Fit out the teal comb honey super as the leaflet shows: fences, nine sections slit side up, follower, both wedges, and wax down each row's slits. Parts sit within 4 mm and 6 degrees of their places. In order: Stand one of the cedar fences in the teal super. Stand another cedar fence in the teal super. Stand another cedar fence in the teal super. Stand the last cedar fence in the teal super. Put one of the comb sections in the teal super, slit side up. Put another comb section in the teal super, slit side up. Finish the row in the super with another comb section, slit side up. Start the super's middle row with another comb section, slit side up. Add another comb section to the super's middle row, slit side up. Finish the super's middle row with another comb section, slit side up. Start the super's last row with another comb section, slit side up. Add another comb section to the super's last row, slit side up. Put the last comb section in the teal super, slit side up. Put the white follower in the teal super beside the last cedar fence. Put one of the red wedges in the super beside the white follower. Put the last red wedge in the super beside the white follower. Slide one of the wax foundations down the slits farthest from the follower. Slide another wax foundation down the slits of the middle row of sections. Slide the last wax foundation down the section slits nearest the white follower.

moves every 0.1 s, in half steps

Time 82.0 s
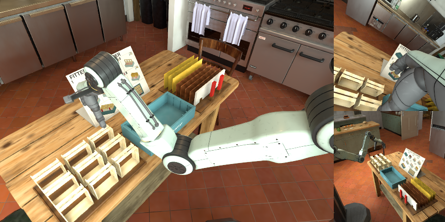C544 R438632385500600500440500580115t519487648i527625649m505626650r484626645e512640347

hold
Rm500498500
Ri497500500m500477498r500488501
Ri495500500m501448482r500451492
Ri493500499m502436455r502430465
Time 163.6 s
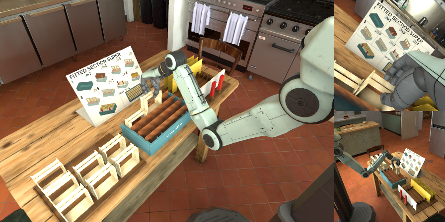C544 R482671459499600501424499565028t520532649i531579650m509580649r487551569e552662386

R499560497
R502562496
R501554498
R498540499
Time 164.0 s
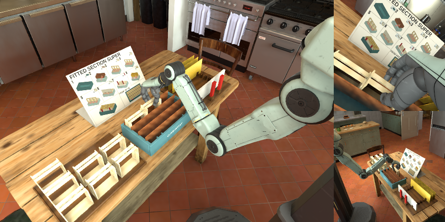C544 R482684459499600501424499565028t520532649i531579650m509580649r487551570e555666381

R498522499
R499510497
hold
hold
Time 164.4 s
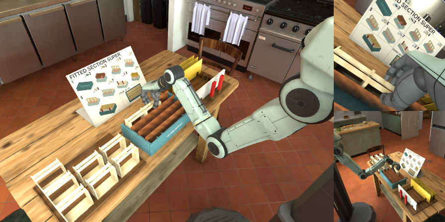C544 R482687458499600501424498565028t519532649i531579650m508580649r487551570e556666380

hold
Rt500503500i500499500m500499500
Rt501500500i500500501m500499500
Rt500499500i500501500m500501500
hold
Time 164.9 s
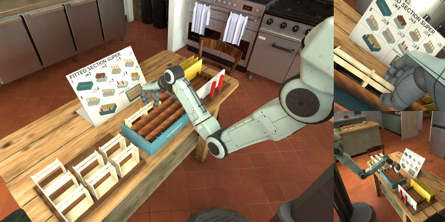C544 R482687458499600501424498565030t520531649i531580651m509580650r487551570e556666380

Rt500499500i500501500m500502500
Ri500502500m500502500
R500500500t500496500i500504500m500504500
Rm500503500r500499502
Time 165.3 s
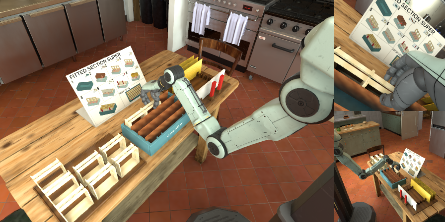C544 R482687458499600501424498565033t519530649i531582650m509582649r487551570e556666380

Ri500503500r500498506
Rr500498507
Rr500499506
Rr500500504
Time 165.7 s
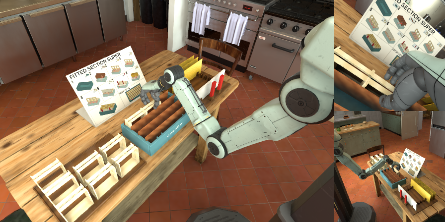C544 R482687458499600501424498565039t519527649i531585650m509585650r487549577e556666380

Rr500500503
hold
hold
R500486500t500498500i500502500m500503500
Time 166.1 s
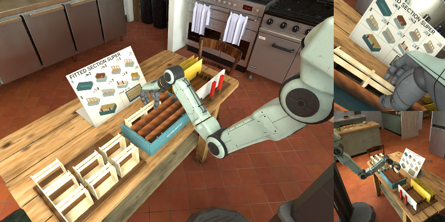C544 R482687458499600501424498565039t519527649i531585650m509585650r487549579e556666380

R497470496
R480460481
R464460461
R444472442
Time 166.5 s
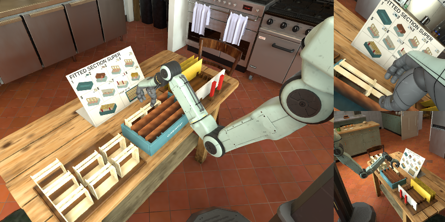C544 R478679454499600502424498565043t519525649i531587650m509588650r487549579e553665381

R430486431
R424496424
R424498424
R426500425
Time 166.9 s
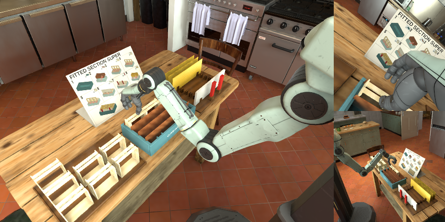C544 R462677438499600501424498565043t519525649i531587650m509588650r487549579e546665375

R426500425
R426500425
R426500425
R426500425
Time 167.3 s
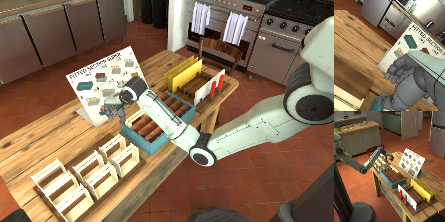C544 R443677419499600501424499565043t519525649i531587650m509588650r487549579e538663369

R426500425
R424498424
R424498424
R426500425
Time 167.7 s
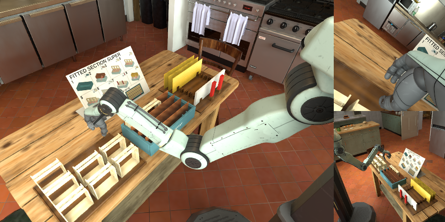C544 R427678403500600501424499565043t519525649i531587650m509588650r487549579e528659363

R426500425
R426498425501498503500
R426498425
R426500425
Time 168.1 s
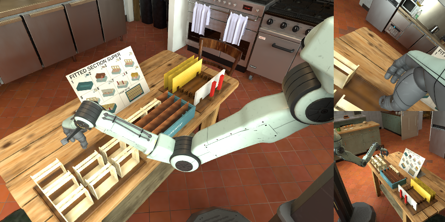C544 R410678386499600502424498565043t519525649i531587650m509588650r487549579e518652356

R426500425499500502500
R426500425
R428500425
R433502433
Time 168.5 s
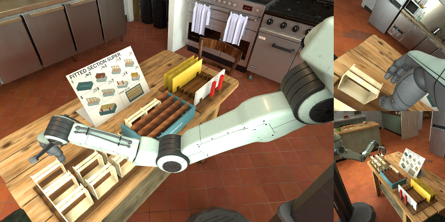C544 R394678369499600501424499565043t519525649i531587650m509588650r487549579e506641349

R442506442
R458510459
R476512477
R491510491
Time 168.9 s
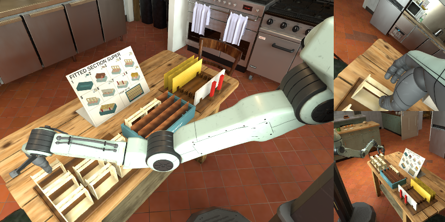C544 R386680361499600502424498565044t519525649i531587650m509588650r487549579e499632344

hold
hold
hold
R499510502
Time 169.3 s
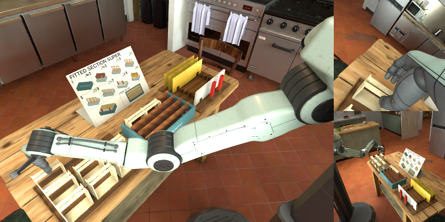C544 R386681361498600501424498565044t519525649i531587650m509588650r487549579e499632344

R499522502
R500526500
R500524500
R500518500
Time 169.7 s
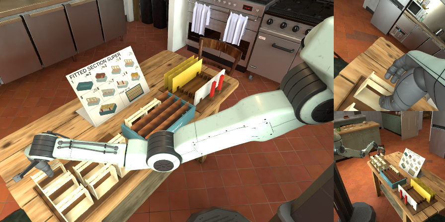C544 R386686361499600501424498565044t519525649i531587650m509588650r487549579e499632344

R502510501
R502504501
hold
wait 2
Rt500505500i499495500m500497500
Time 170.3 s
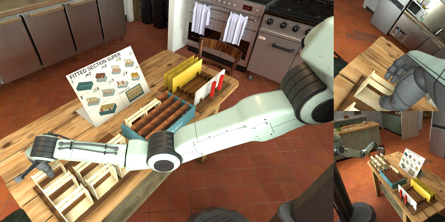C544 R386687361498600501424498565044t519525649i531587650m509588650r487549579e499632344

Rt500506500i499494500m500493500
Rt500506500i500494500m500490500
Rt500505500i500494500m500495500
Rt500501500i500499500m499500500
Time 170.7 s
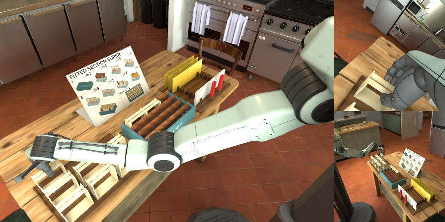C544 R386687361498600501424498565030t519531649i531580650m509580650r487549579e499632344

Rt500504499i500498499m499500499r500500499
Rt501506498i500497499m500498499r500500496
hold
Rt500506499i499496500m500497500r500500496
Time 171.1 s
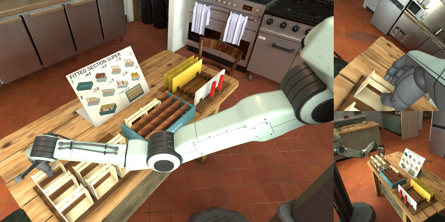C544 R386687361498600501424498565029t520532648i531580650m508580649r487549576e499632344

Ri499496499r500500497
Rr500500497
Rt501506499r500501497
hold
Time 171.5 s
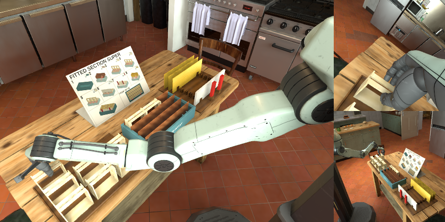C544 R386687361498600501424498565028t519532649i530579650m508580650r487549573e499632344

R500492500r500501497
R500478500
R500456500
R500434500
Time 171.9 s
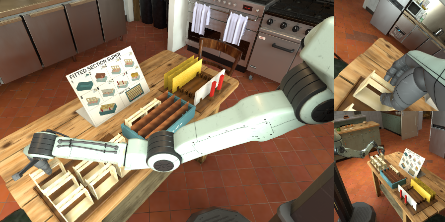C544 R386684361499600501424498565028t519532649i530579650m508580650r487550570e499632344

R504416504
R512404511
R528410528
R549430549
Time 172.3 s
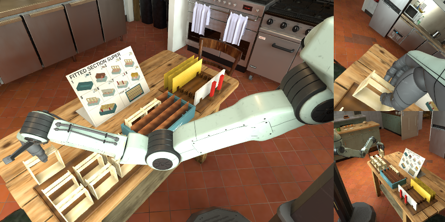C544 R389663364498600502424497565028t519532649i530579650m508580650r487550570e499632346

R565458567
R572480575
R576494576500500500500
R577500577
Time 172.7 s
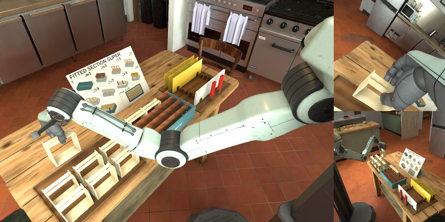C544 R404657379497600502424496565028t519532649i530579650m508580650r487550570e507642353

R577502577503500499500
R577502577
R577502577502500501500
R577502577
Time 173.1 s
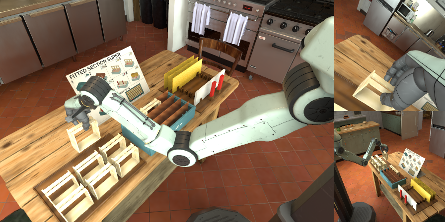C544 R421657396495600503424494564028t519532649i530579650m508580650r487550570e517651361

R577502577502502501500
R577500577504502502500
R577502575
R577502575502500501500
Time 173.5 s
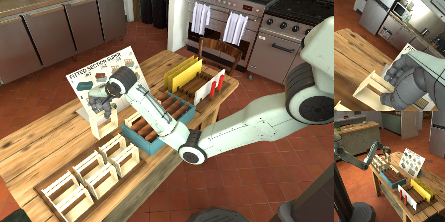C544 R437657412494600505424492565028t519532649i530579650m508580650r487550570e528657368

R576500576504500502500
R576500576
R577500575502502501500
R577500575
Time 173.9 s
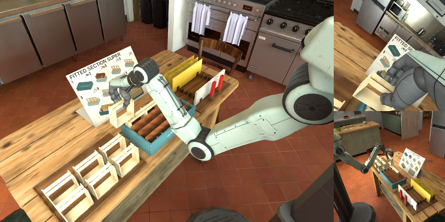C544 R454657429492599507424489565028t519532649i530579650m508580650r487550570e538661374

R577500575502500501500
R575500574503500504500i500497500m500497499r500501500
R575500574
R577500575504500502500
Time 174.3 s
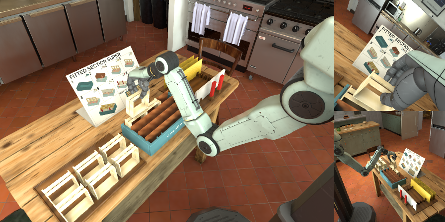C544 R471657445490599508425487564028t519532649i531579650m508580650r487551569e547663381

R577500575
R577500575502502501500
R575500574502502501500
R575500574502500501500
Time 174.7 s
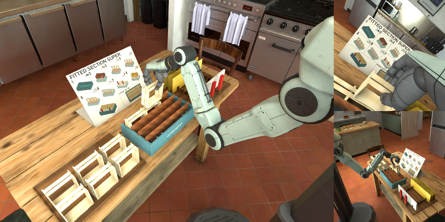C544 R487657462488599510425485564028t519532649i531579650m508580650r487551569e555663388

R572502570502500501500
R566502565
R551506550
R531512531
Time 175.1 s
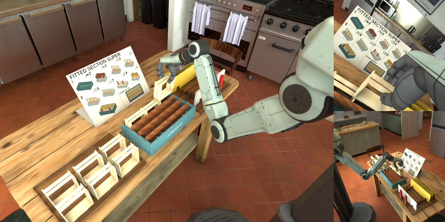C544 R502658476488599510425484564028t519532649i531579650m508580650r487551569e561661394

R514514516
R506508505
hold
hold
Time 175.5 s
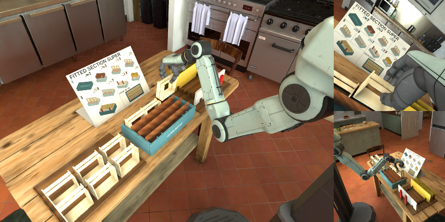C544 R504660478488599510425484564028t519532649i531579650m508580650r487551569e563661394

hold
R497506496504500502500
R496512496505500503500
R494514499504500502500
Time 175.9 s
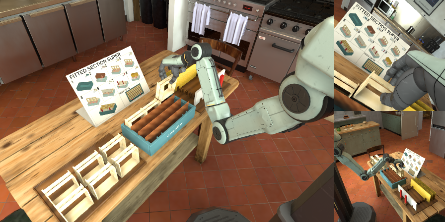C544 R503661478487598512425482564028t519532649i531579650m508580650r487551569e563663392

R494514504
R496514503
R500510500
R504504497
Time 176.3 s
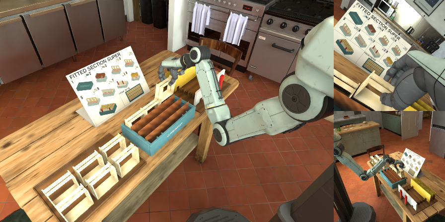C544 R502664478487598513425482564028t519532649i531579650m508580650r487551569e563663391

R505502494
R508500493
R507500495
R500502500497500496500
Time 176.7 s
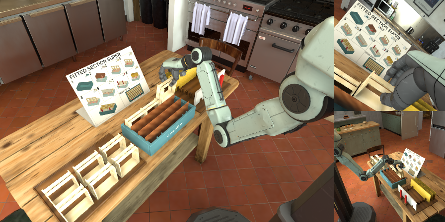C544 R504664477487598513425481564028t519532649i531579650m508580650r487551569e564664390

R493506505493500492500
R488508510491500491500
R488508510493500492500
hold
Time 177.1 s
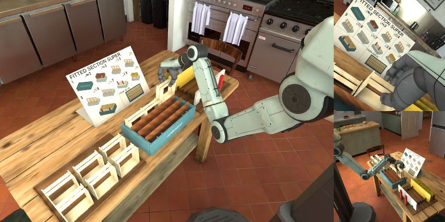C544 R502666478492599508425488565028t520532649i531579650m508580650r487551569e561661394

R497500501
hold
hold
R495506506492500498500
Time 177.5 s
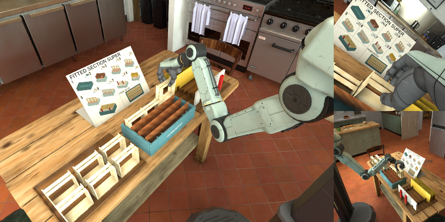C544 R502666478493599508424490565028t520532649i531579650m508580650r487551569e561661394

R489512512486500497500
R494514512487500500500
R501516507491500504500
R502514501496500503500
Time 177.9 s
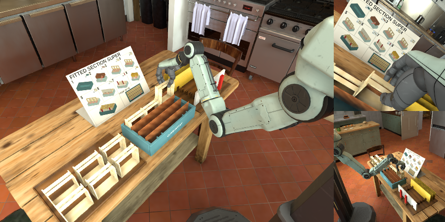C544 R500669480493600498424496565028t520532649i531579650m508580650r487551569e560658398

R497512496503500499500
R496516496506500496500
R496522496507500495500
R497516496
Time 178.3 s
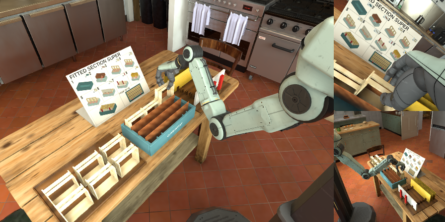C544 R500673480495600501424496565028t520532649i531579650m508580650r487551569e560660395

hold
hold
R500516500
R500532500501502498500
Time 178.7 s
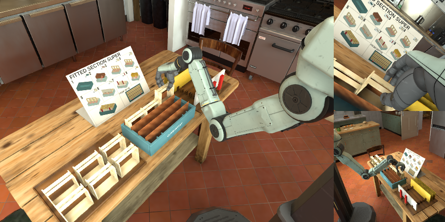C544 R500675480495600502424495565028t520532649i531579650m508580650r487551569e560661394

R499544497
R499548497501500498500
R500538500
R500526500
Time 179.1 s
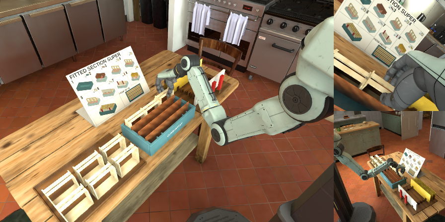C544 R500684479497600502424496565028t520532649i531579650m508580650r487551569e561663391

R500514500
R500508500
R500502500
hold
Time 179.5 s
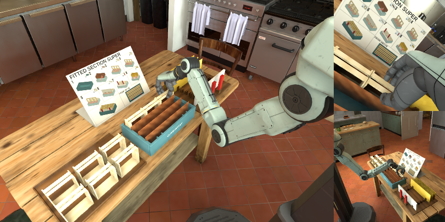C544 R500687479497600502424496565028t520532649i531579650m508580650r487551569e562663390

hold
Rt500503499i500498499m500498499
Rt500499500i500499500m500499500
Ri500501500m500501500
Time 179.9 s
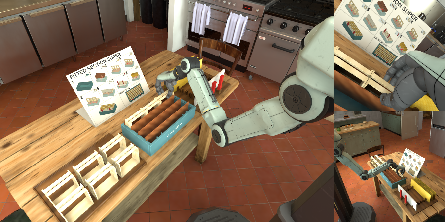C544 R500687479497600502424496565029t519531649i531579650m508579650r487551569e562663390

hold
Rt500499500i500502500m500502500
Ri500502500m500502500
Rt500495500i500505500m500505500
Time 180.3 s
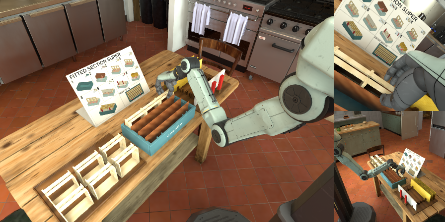C544 R500687479497600502425496565033t519530649i531582650m508582650r487551569e562663390

Rt500497500i500505500m500504500r500498505
Rr500498507
Ri500501500r500498508
hold
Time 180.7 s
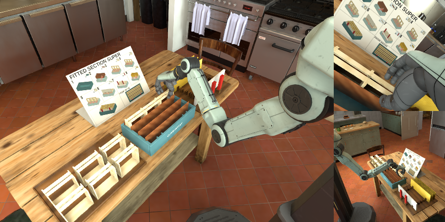C544 R500686479497600502424496565040t519527649i531586651m508585650r487549576e562663390

Rr500500503
hold
Rr500500501
hold
R500492500t500498500i500502499m500502500
R500478500
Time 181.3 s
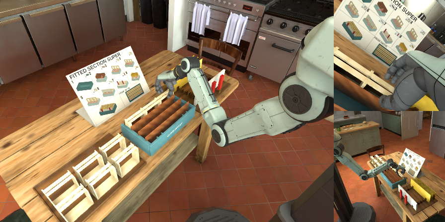C544 R500685479497600502424496565041t519526649i531587650m508586650r487548579e562663391

R493466487m500502500
R477460466
R460468442
R447482424
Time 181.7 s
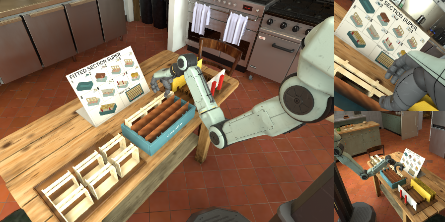C544 R494678470497600503425496566043t519525649i531588650m508588650r487548579e559663389

R442494415
R441498412
R441500412498498499500
R440500411
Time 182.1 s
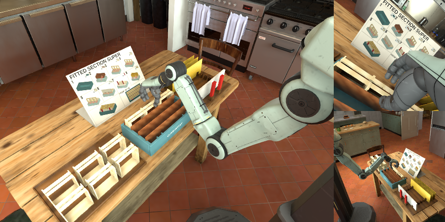C544 R480678451497600502424496565044t519525649i531588650m508588650r487548579e556667379

R439500413
R439500413
R440500411
R441500412498500499500
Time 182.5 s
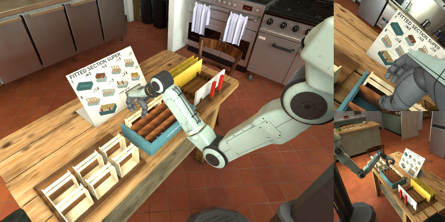C544 R469677434497600502424496565044t519525649i531588650m508588650r487548579e552668371

R440500414
R439500413
R440500411
R441500412
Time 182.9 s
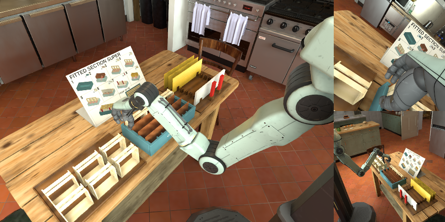C544 R454678412498600502424497565044t519525649i531588650m508588650r487548579e546668364

R443502417
R448506426
R460510442
R474514462
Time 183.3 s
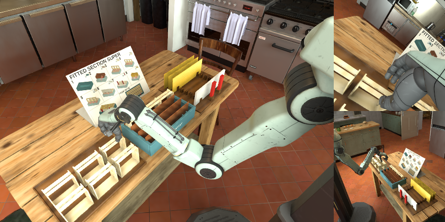C544 R444679397498600502424497565044t519525649i531588650m508588650r487548579e541667358

R488512480
hold
hold
hold
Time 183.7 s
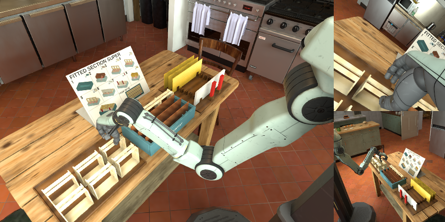C544 R443680396498600502424497565044t519525649i531588650m508588650r487548579e541667357

R500500500
R500502500
R500510500
R500520500500498500500
R500526500
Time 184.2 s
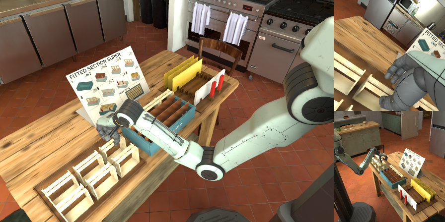C544 R443683396498600502424497565044t519525649i531588650m508588650r487548579e542667357

R500526500
R500518500
R500510500
hold
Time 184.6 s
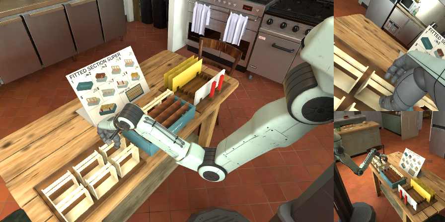C544 R443687396498600502424497564044t519525649i531588650m508588650r487548579e544668356

hold
hold
Rt500504500i500498500m500496500
Rt500506500i500494500m500495500
Ri500491500m500495500
